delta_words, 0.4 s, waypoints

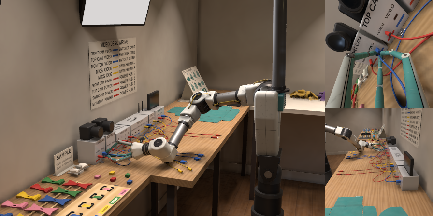R -269 680 1922, -91 24 34, 23 97 -10, 8, tips 0 -14 200, 10 6 198, 0 6 198. Base. Camera 717, 0 22 98, 100 0 0

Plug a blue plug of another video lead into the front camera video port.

R left 1 up 1 away 1 tipaway 0 close 8t500503498i500498500m500493500 B500500500
